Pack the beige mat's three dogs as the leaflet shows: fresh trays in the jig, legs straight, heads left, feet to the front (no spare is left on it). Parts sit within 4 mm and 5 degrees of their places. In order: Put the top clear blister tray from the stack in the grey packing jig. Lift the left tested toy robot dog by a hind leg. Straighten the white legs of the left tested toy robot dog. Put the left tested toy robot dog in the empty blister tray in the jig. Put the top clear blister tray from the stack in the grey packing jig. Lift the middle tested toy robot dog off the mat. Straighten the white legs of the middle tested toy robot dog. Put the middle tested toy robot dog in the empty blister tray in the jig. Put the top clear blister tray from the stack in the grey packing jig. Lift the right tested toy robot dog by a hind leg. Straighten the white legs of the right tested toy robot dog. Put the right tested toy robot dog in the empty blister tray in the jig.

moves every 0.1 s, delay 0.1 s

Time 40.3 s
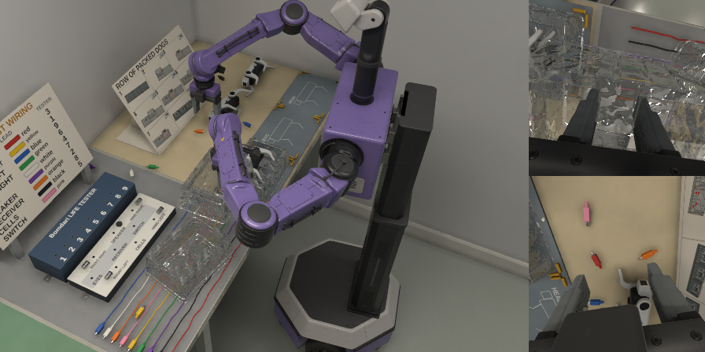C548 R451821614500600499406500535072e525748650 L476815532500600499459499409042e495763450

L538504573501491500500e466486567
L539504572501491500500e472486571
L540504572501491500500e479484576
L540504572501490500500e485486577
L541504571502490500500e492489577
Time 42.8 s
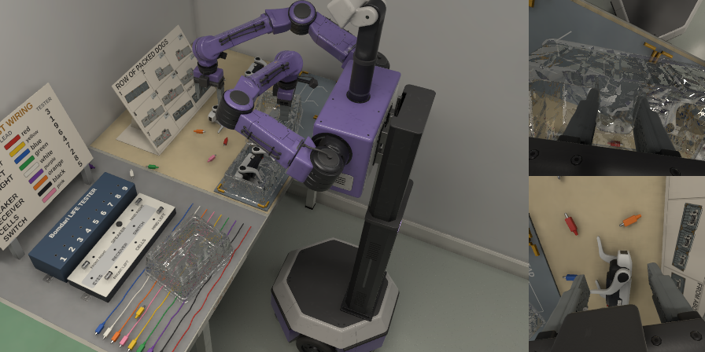C548 R456821638500600500408500538072e536751659 L522819614500600500476500403042e481751542

B510499438
B508500450
R499500499 B505500467
R499500498 L499499498 B503500485
R499500497
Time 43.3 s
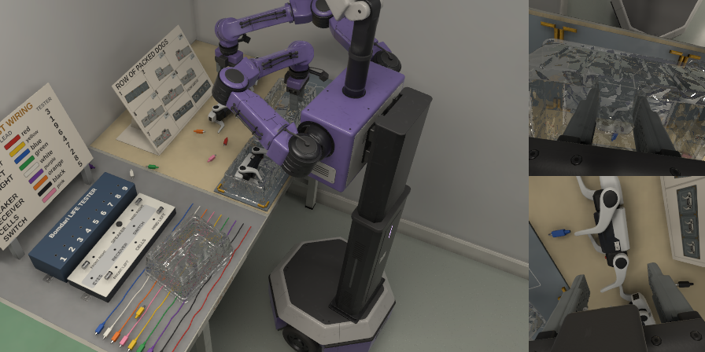C548 R471821663500600500417500556072e554751668 L532819627500600500458500409042e477751564

hold
R499500499 L499500499
hold
hold
hold
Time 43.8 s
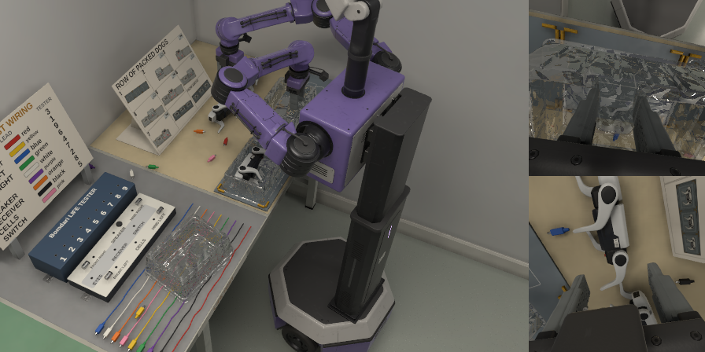C548 R471821663500600500417500556072e554751668 L532819627500600500457500410042e476751565

hold
R497511495 L501505499
R494523490 L503512499
R491535485 L503527500500501500500e499515505
R490540484500501500500 L502540500e498523506
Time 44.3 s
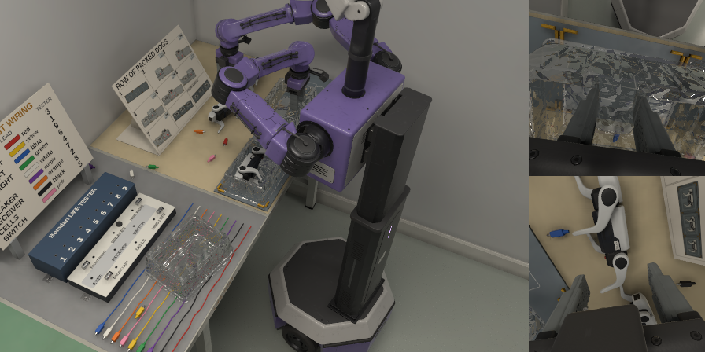C548 R471824662500600500417500556072e552752668 L532820626500600500457500410042e477752565

R492541488 L501551500e497531507
R496540493 L500552499
R499537498 L501541500
R501533500 L501526500
R501523500 L500515500501500500500
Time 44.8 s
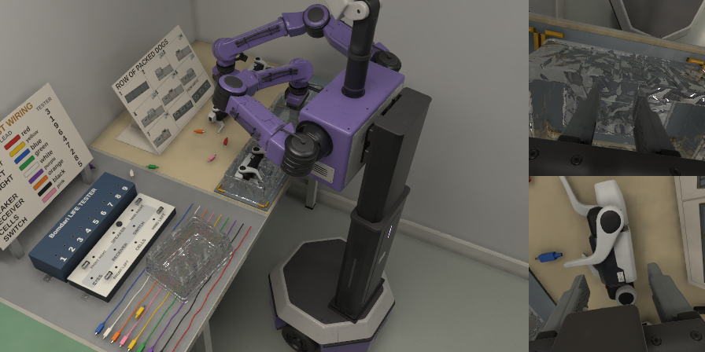C548 R468840658500600500418500557072e547759665 L532839626500600500457500410042e476762568

R500512499500500500460 L500510499
R499504499500500500460 L500507499
R500502500500500500460
R500501500500500500490
R500501500500500500490
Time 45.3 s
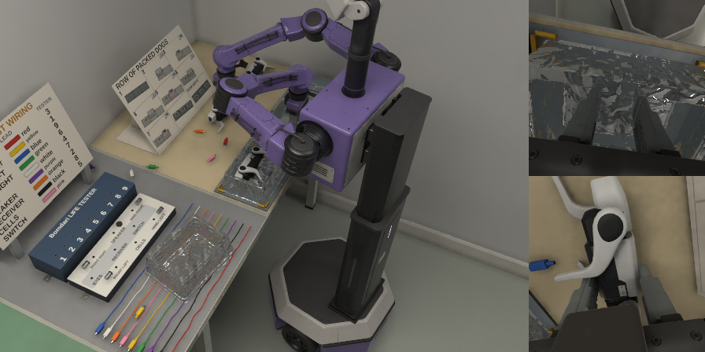C548 R468846658500600500418500557051e546762665 L532843626500600500456500410042e477764568

R500501500500500500490
hold
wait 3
L500501500500499499519
hold
L500500500
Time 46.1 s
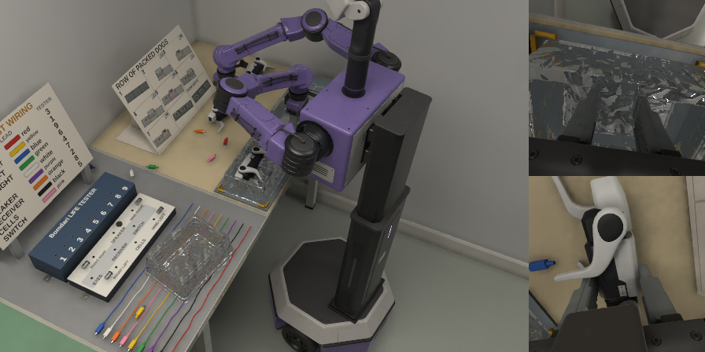C548 R468846658500600500418500557051e546762665 L533843626500600500456500410056e477764569

L500499500500500500500
L500488500e499495498
L499469500e498485495
L493452496504497496500e486478480
L483443487509492490500e467480456
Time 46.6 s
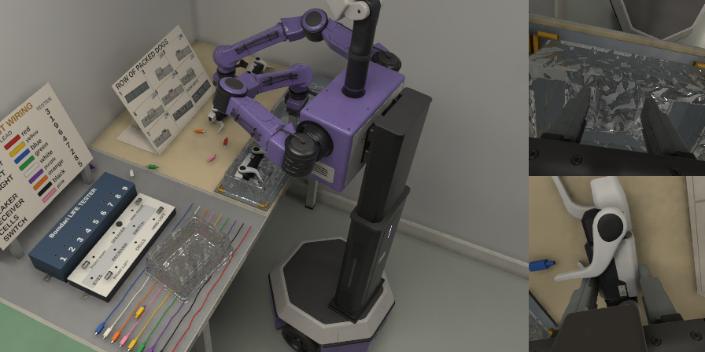C548 R468846658500600500418500557051e546762665 L533840626500600500457500410061e476763568

L469448476515486481510e447496424
L456458466521480473500e438518392
R500491500e503498503 L447468460524476466500e445538366
R500472500e507488504 L443472457526475463500e466549351
R500450496499500501500 L442473455525476461500e493548347
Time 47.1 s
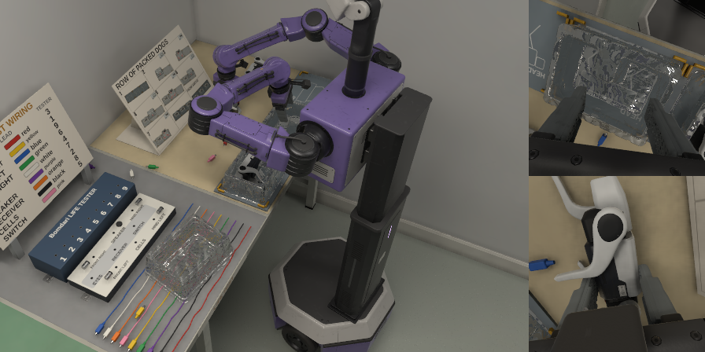C548 R468846658500600500418500557051e546762665 L520820618524594523479529407071e457762537

R500434489497500503500 L442472454523478460500e519543358
R500428476492501506500 L442471453521480457500
R499429461487501510500 L440471453519482455500
R498432448483502513500e525474510 L438471453518485453500
R498434440480502515500e525481511 L436469454518488452500
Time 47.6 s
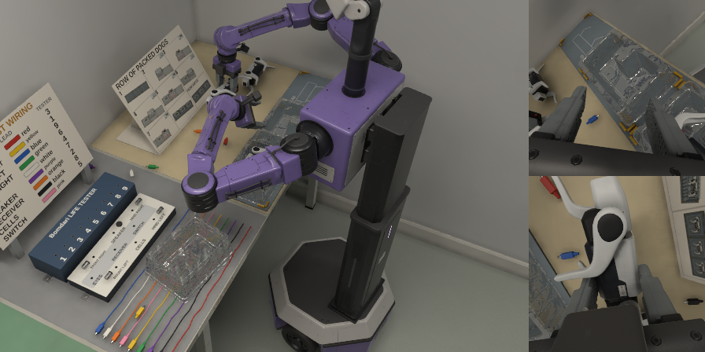C548 R467823652494600494418499558051e552751667 L497809599556557560531553421071e462778482

R498434436478502516500 L435467453518491451500
R498435434477502517500 L434466451518494451500
R498437431476502517500 L433466449518498450500
R498439428476502518500e516495508 L432466448519502450500
R499442426475502518500 L436464452519504451500
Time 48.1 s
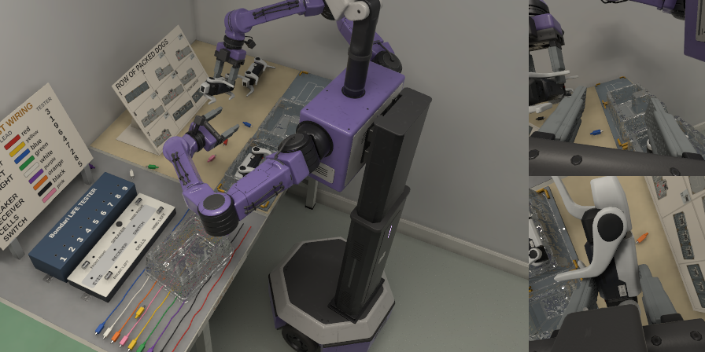C548 R466797627472590467420498561051e561744671 L472796580567498574571533438071e473778466

R499444425474502519500 L444460461518505453500
R499450429474502518500 L465459480514505462500
R500456437477501516500 L491461503509504476500
R501468453482501512500 L508469516
R501481472 L511481516
